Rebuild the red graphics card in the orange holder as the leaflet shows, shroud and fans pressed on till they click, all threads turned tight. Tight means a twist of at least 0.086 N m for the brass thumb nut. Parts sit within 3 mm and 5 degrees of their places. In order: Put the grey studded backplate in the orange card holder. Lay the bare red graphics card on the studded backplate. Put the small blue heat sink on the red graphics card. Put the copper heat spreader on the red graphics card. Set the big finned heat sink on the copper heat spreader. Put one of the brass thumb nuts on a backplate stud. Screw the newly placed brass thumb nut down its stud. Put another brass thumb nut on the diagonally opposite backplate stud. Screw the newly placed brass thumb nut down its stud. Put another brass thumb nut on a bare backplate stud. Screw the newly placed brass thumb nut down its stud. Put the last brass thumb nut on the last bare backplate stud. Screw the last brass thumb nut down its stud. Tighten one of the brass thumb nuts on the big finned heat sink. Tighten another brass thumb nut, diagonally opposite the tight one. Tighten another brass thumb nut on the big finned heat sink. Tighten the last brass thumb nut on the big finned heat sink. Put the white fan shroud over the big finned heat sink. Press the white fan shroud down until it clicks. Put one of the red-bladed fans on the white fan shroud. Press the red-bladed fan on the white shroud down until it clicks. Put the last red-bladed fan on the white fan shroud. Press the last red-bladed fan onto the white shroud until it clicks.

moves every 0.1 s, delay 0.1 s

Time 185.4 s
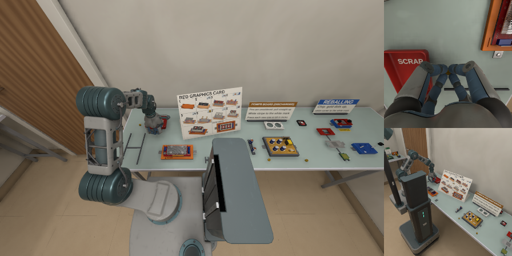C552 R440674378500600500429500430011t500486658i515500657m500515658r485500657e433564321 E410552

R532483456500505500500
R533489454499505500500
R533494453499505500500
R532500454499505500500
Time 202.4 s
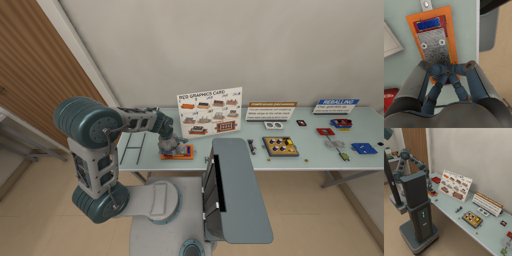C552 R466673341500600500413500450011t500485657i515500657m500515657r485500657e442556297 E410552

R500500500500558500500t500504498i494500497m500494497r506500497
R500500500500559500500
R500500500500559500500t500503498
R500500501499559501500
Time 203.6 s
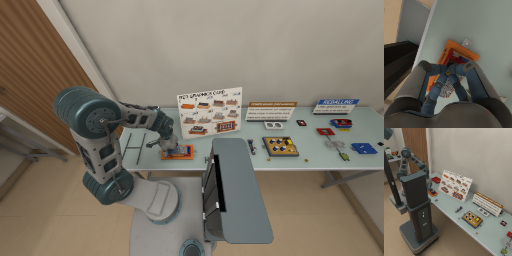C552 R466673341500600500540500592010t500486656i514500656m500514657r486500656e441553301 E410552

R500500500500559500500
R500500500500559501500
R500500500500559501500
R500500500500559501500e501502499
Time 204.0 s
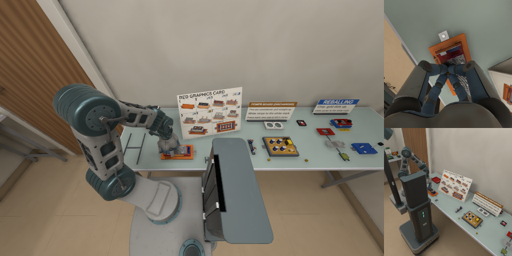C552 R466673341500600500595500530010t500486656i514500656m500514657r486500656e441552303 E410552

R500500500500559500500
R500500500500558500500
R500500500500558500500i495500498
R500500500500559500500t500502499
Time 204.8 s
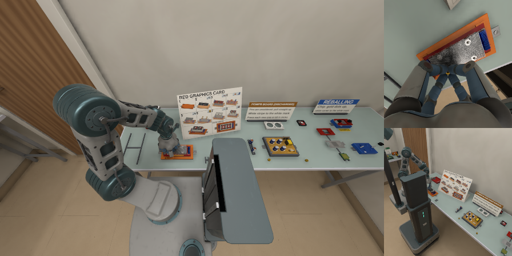C552 R467672341500600500518500402009t500486656i513500656m500513656r486500656e441552302 E410552

R500501501500535500500
R500501500500514500500
hold
Rt500502500
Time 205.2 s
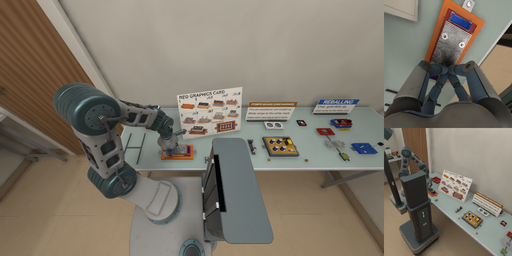C552 R466672341500600500466500406008t500486656i513500656m500513656r487500656e441552303 E410552

hold
R500501501500494500500t500501500i498500499m500498499r502500499
R500501501500485500500t500500499i501500500m500500501r501500500
R500500500500471500500t500498499i502500500m500502500r498500500
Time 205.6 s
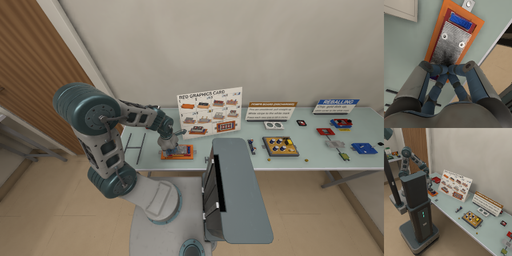C552 R466672341500600500468500405008t500486656i513500656m500513656r487500656e441552303 E410552

R500499500500455500500
R500499500500444500500
R500499500500440500500
R500500500500439500500
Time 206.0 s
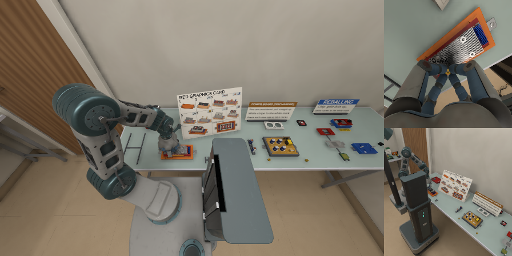C552 R466672341500600500525500403012t500485655i515500656m500515656r485500656e440552302 E410552

R500500500501439500500t500499502i502500501m500502501r498500501
R500500500501439500500t500498502i503500501m500503501r497500501e500503494
R500500500500439500500t500498501
R500500500500439500500m500502501r498500501
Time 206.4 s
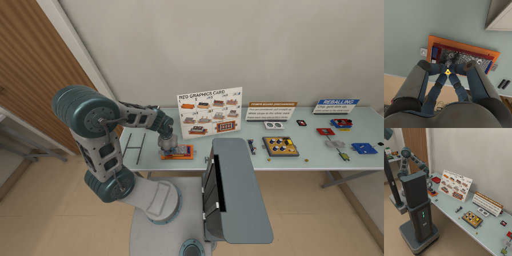C552 R466672341500600501591501458014t500483657i516500657m500516657r484500656e440552301 E410552

R501500501500439499500t500498500i501500500
R500500500500439499500i501500500m500501500
R499500499500439500500m500501500r499500500
R500500500500440500500
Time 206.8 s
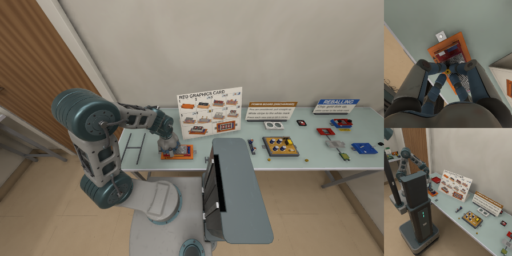C552 R466672341500600500590500543018t500481657i518500657m500518657r482500657e441553300 E410552

R501500500500440500500
R500500500500439500500
R500500500500439500500
R500500500500439500500
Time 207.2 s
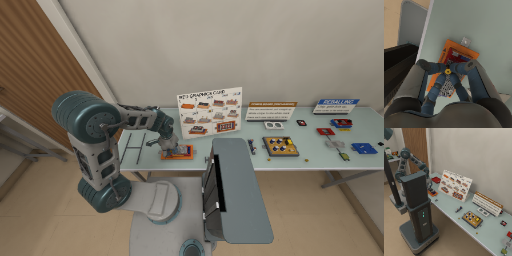C552 R467672341500600500525500597019t500481657i519500657m500519657r481500657e441554299 E410552

R500499500500439499500
R500500500501439499500
R500500500500439500500e500499500
R500500500500439500500
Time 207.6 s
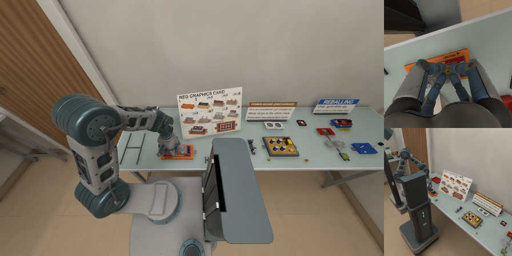C552 R467672341500600500441500581019t500481657i519500657m500519657r481500657e441555297 E410552

R500500501500439500500
R499500500500439500500e499499501
R500501499500440499500
R500502501500440499500
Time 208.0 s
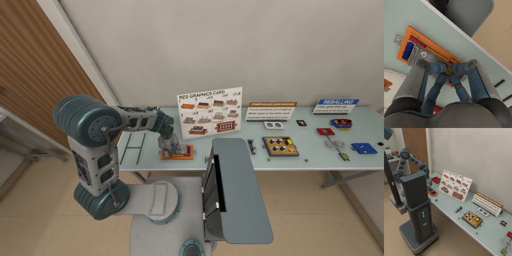C552 R466672341499600500400499506019t500481657i519500657m500519657r481500657e441555298 E410552

R500501500501439500500
R500500499501452500500
R500501500500475500500
hold
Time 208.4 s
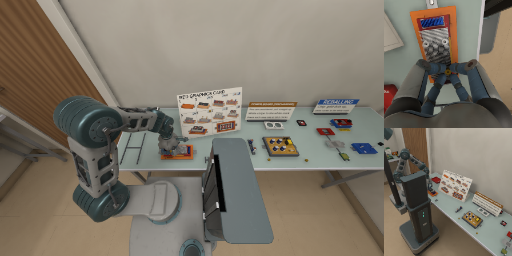C552 R466673341500600500427500432019t500481657i519500657m500519657r481500657e442556297 E410552

R500500500
hold
Rt500504500i496500500m500496500r504500500
R500500500500501500500
R500500500500502500500t500500501i499500500m500499500r501500500
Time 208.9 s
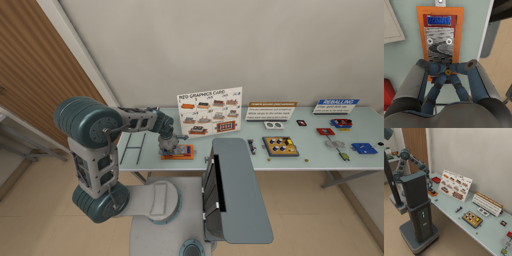C552 R466673341500600500431500427018t500482657i518500657m500518657r482500657e442556297 E410552

R500500500500504500500t500502499i495500498m500495498r505500498
R500500500500507500500t500503498i494500497m500494497r505500497
R500500500500519500500i495500498m500495498r504500498
R500500500500534500500t500501500i497500499m500497499r502500499
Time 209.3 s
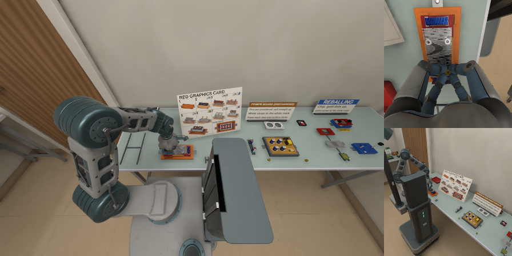C552 R466673341500600500427500432012t500484657i515500657m500515657r485500657e442556297 E410552

R500500500500547500500t500501499i497500498m500497498r503500498
R500500500500555500500i496500498m500496498r504500498
R500500501500558500500t500502499i495500497m500495497
R500500500500559500500r504500498
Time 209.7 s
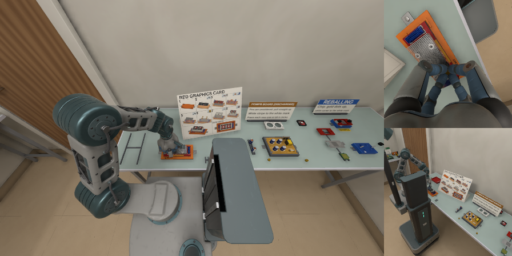C552 R466673341500600500401500486010t500485656i514500656m500514656r486500656e441555298 E410552

R500500500500559501500
R500500500500559501500i496500498
R501500500500559501500
R500501500499559500500m500497499
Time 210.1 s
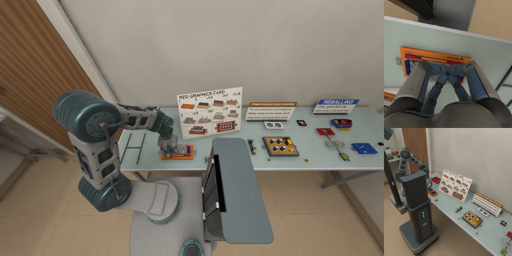C552 R466672341500600501424499565009t500485656i513500655m500513655r487500655e441554299 E410552

R500501500499559500500
R500500500500559500500
R500500500500559501500
R500501500500559501500t500502499
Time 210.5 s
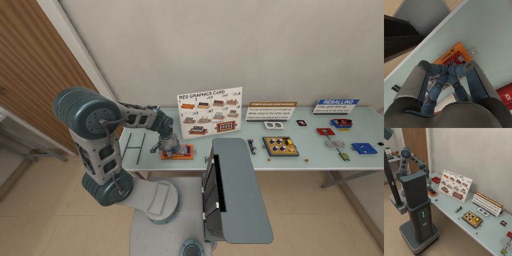C552 R466672341500600500500500600008t500486656i513500655m500513656r487500655e441553301 E410552

R500501500500560501500
R500501500500559500500
R500501500500559500500
R500501500500559500500
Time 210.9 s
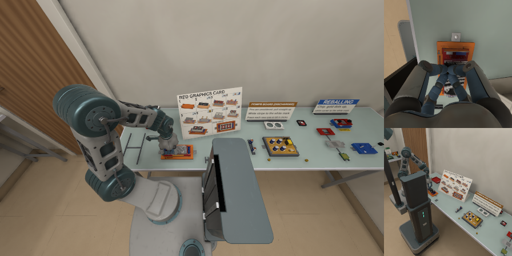C552 R466672341500600500575500566008t500486656i513500655m500513655r487500655e441552302 E410552

R500501500500559500500
R500501500500555501500
R500501500500536501500
Ri498499499e501502498
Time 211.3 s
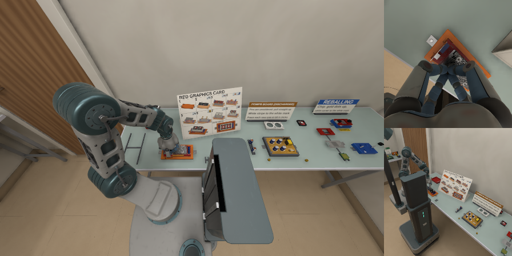C552 R467672341500600500599500489008t500486656i512500655m500512655r487500655e441551303 E410552

R499501500500502500500i497500499
Rm500497499r502499500
Rm500497498r503500499
Rt500501500i499500499m500498499r501500499
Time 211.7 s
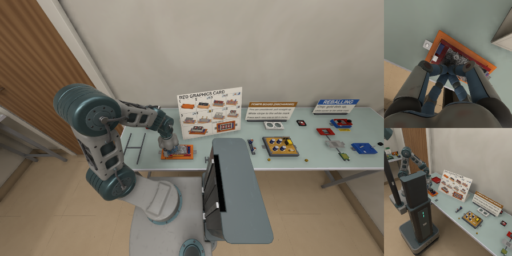C552 R467672341500600500597500476007t500487656i512500655m500512655r488500655e441552303 E410552

Rt500499500i501500500m500501500r500500499
Rt500498500i503500500m500502500r497500500
Rt500495500i504500500m500504500r495500500
Rt500493501i507500501m500508501r492500501
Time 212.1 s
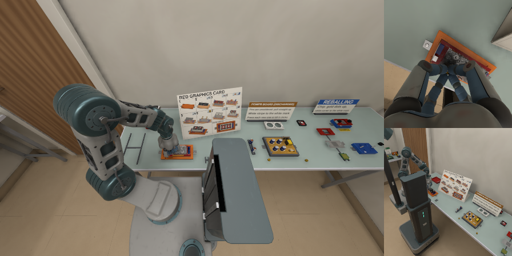C552 R467673341500600500597500476009t500485656i513500655m500513655r486500655e441552302 E410552

Rt500493501i508500502m500510502r492500502
Rt500495501r494500502
Ri504500501m500504501
Rt500499501i503500501r498500501
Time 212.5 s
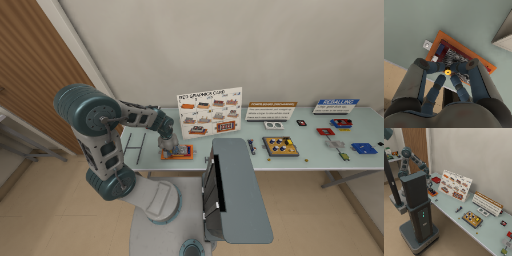C552 R466673341500600500597500477026t500478657i521500657m500523657r478500656e441552302 E410552

hold
R500497500
R500491500
R500487500
R500487500
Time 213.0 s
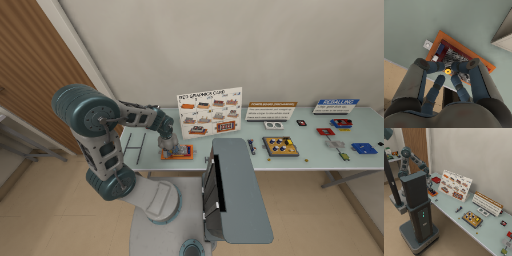C552 R466671341500600500597500477028t500477658i523500657m500523657r477500657e440552301 E410552

R500491500
R500496500
hold
hold
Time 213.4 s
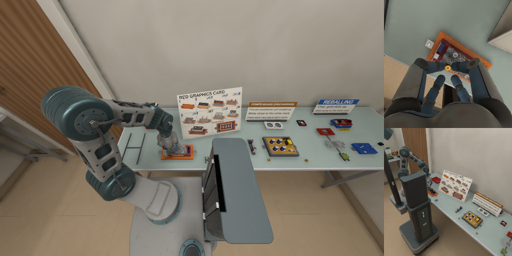C552 R466667341500600500597500477028t500477658i523500657m500523657r477500657e438551299 E410552

R500490500
R497480502501497500500
R487476511507486501500
R476477522512474502500
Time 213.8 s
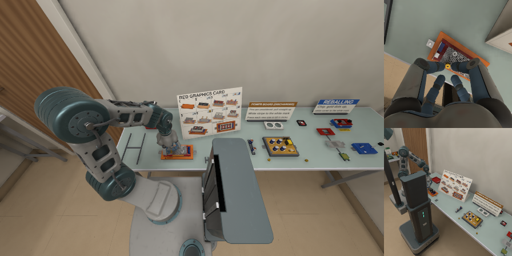C552 R466663341500600501598500478028t500477658i523500657m500523657r477500657e436550296 E410552

R469478529516466501500
R466479531518463500500
R465480531520462498500
R464480532521463496500
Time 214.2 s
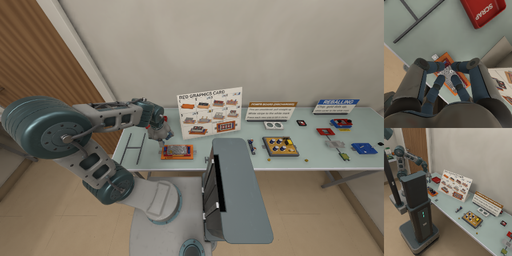C552 R454654353494598520597501523028t500477658i523500657m500523657r477500657e431549287 E410552

R464482533521463493500
R464486534522463491500
R463494534520463489500
R463504534518463486500
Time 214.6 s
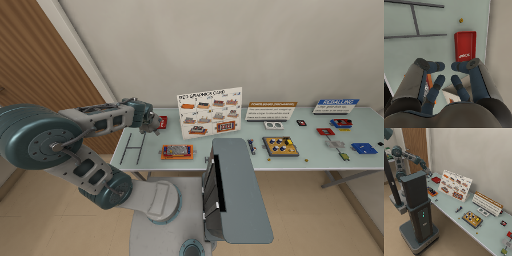C552 R439646367486589543571480567028t500477658i523500657m500523657r477500657e429549283 E410552

R465517533512464483500
R467526532505465482500
R468530532498465480500
R468531532492465478500
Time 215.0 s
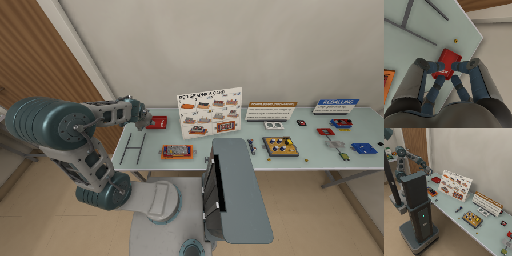C552 R424652381480585548522456587028t500477658i523500657m500523657r477500657e431551294 E410552

R467530531487465478500
R468529531484465480500
R469529531483465483500
R472527528483467486500
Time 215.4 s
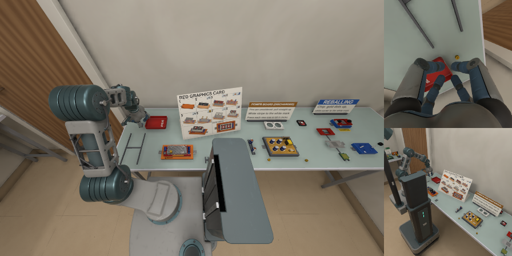C552 R411664393489596524464474589028t500477658i523500657m500523657r477500657e425560319 E410552

R478520521486475491500
R485512514491483495500
R492505506496491498500
R497502502
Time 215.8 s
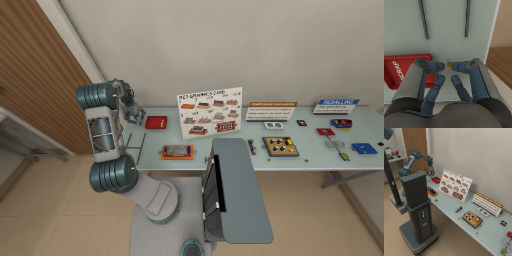C552 R402673401499600501430499572028t500477658i523500657m500523657r477500657e418573339 E410552

hold
hold
hold
hold
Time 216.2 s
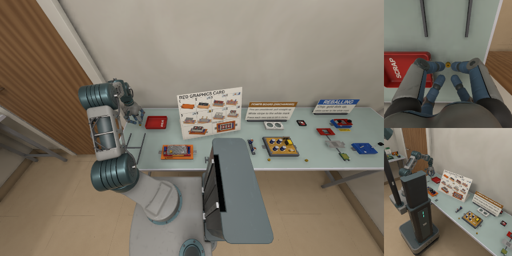C552 R401674402500600500429500570028t500477658i523500657m500523657r477500657e418574341 E410552

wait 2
R500506500
R500512500
R500518500
R500520500
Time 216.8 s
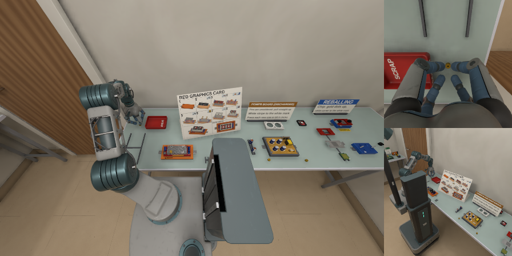C552 R401676402500600500429500570028t500477658i523500657m500523657r477500657e417575341 E410552

R500517500
R500512500
R500506500
hold
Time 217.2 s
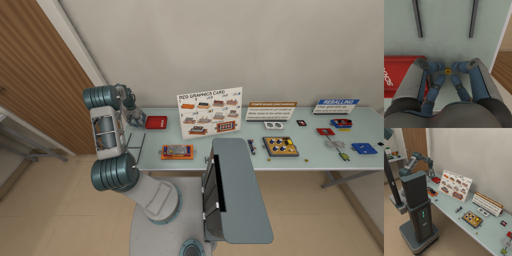C552 R401683402500600500429500570028t500477658i523500657m500523657r477500657e417579343 E410552

hold
Rt500505500i495500500m500496500r504500500
R500499500
Rt500505500i495500500m500496500
Rt500505500i495500500m500496500r504500500
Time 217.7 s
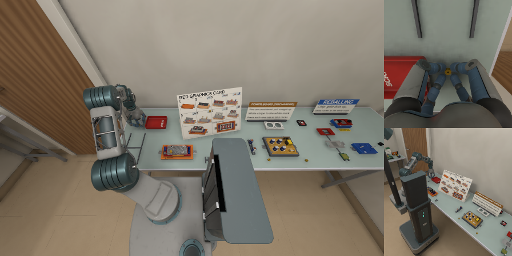C552 R401683402500600500429500570020t500481658i519500657m500520657r480500657e417579344 E410552

Rt500505500i495500500m500496500r504500500
Rt500505500i495500500m500496500r504500500
Rt500506500i495500500m500496500r504500500
Rt500500499i500500499m500501500r504500500
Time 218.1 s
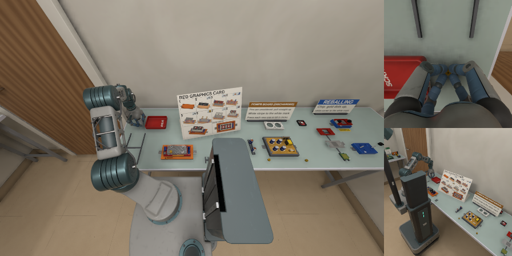C552 R401683402500600500429500570012t500486658i515500658m500517657r484500657e417579344 E410552

Rt500503498i496500498m500497498r503500499
Rt500504498i494500497m500495497r504500498
hold
Ri495500498
Rt500503498
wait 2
R500496500
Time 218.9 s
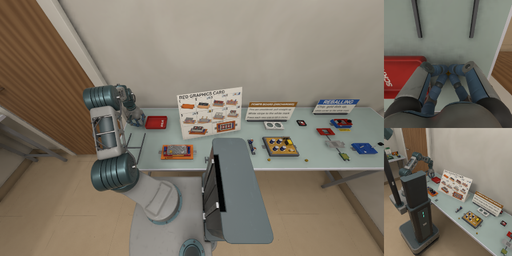C552 R401683402500600500429500570010t500487657i514500658m500516657r485500657e417579344 E410552

R500491500
R501482500500501500500
R502474503500504500500
R507471511500512500500
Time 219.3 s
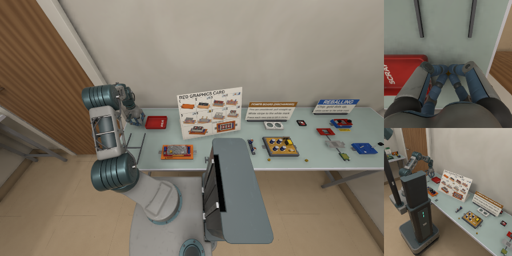C552 R401680402500600500429500570010t500487657i514500658m500516657r485500657e417577342 E410552

R512473518500520500500
R512480518499520500500
R508487513499515500500e504506505
R504494506500508500500e501505502
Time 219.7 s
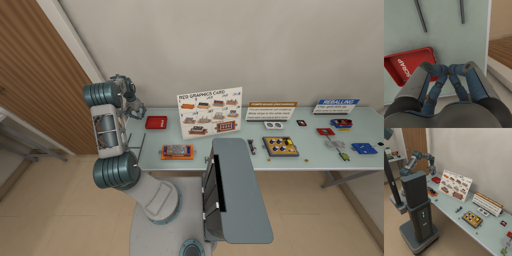C552 R405669408500600500447500585010t500487657i514500658m500516657r485500657e420575343 E410552

hold
hold
hold
Rr504501497
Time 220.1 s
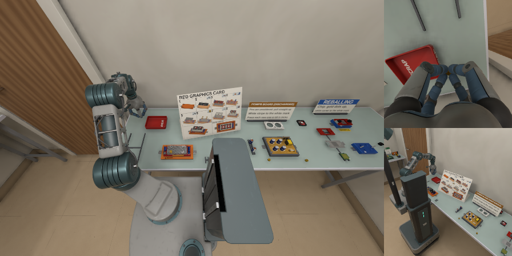C552 R406667409500600500453500588010t500487657i514500658m500516657r485500657e420576344 E410552

R500499500
hold
hold
hold
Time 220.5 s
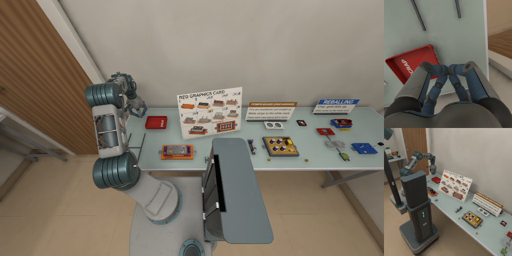C552 R406667409500600500453500588010t500487657i514500658m500516657r485500656e421576344 E410552

R506498495500496500500
R514497489500492500500
R526495480500485500500
R535494474500480500500
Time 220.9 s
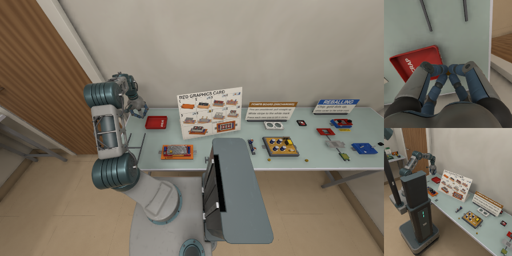C552 R410666406500600500446500584010t500487657i514500658m500516657r485500656e422574342 E410552

R541493469500477500500
R543494467500475499500t500502499i495501497r504501498
R544494467499474499500
R544494467499475499500
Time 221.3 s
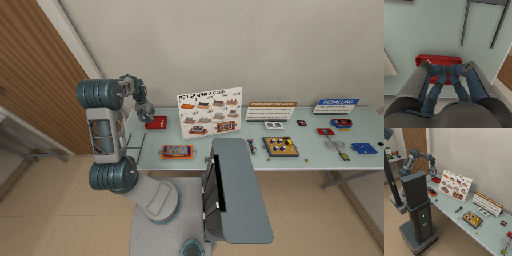C552 R427664394500600501421499561011t500487657i514500657m500516657r485500656e428564332 E410552

R544495467499475500500
R544498466500474500500
R544501467500474499500
R544503467499475499500
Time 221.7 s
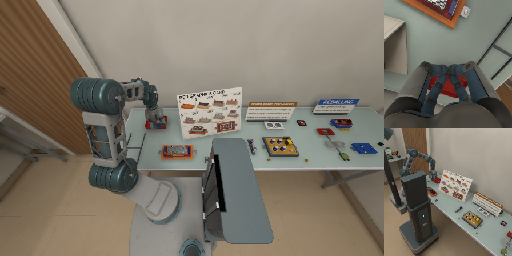C552 R446662380499600501404499528011t500487657i514500657m500516657r485500656e435557321 E410552

R544505468499475499500i495501498r503501499
R544506468499474499500
R543507467500474499500
R543508467500475500500
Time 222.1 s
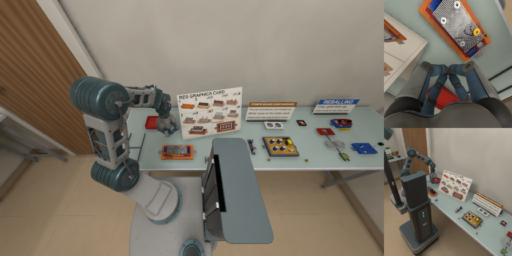C552 R464665366500600500400500492011t500487657i514500657m500516657r485500657e441554315 E410552

R542508469500476500500
R538506472499477499500
R528505478499483499500
R518503486500489499500
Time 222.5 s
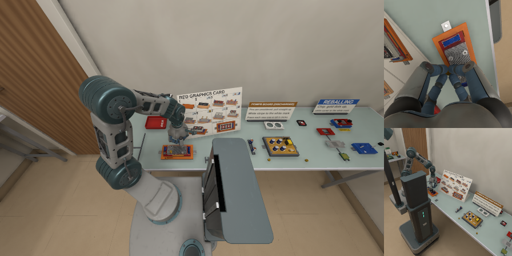C552 R480668354500600500409500459011t500487657i514500657m500516657r485500657e447553312 E410552

R510502493500494499500
hold
Ri495501497r504501498
hold
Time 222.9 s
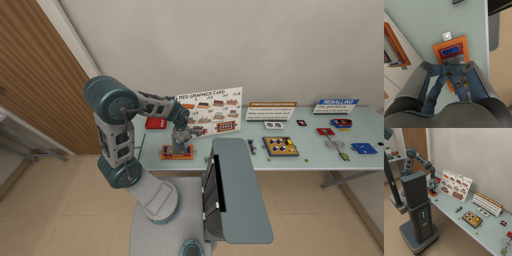C552 R484668351500600500412500453011t500487657i514500657m500516657r485500657e449553312 E410552

hold
hold
hold
Ri495501498r504501498
hold
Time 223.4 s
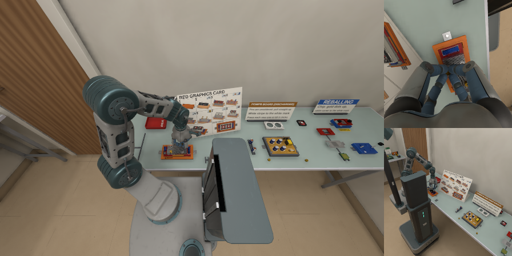C552 R484668351500600500412500453011t500487657i514500657m500516657r485500657e449553312 E410552

hold
R500502500500495501500
R500504500500491501500
R501506501500490500500
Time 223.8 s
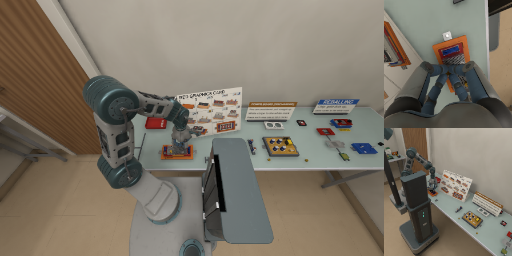C552 R484669351500600500413500451011t500487657i514500657m500516657r485500657e450553312 E410552

R501507501500492500500
R500508500500495500500
R500507500
R500504500
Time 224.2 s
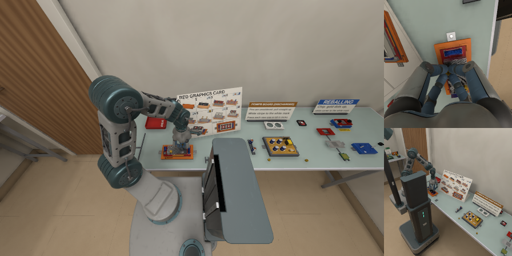C552 R484672351500600500419500441011t500487657i514500657m500516657r485500657e451554314 E410552

hold
hold
R500501500500510500500t500504498i493501497m501493497r506501497
R500501500500522500500i492501496r507501497
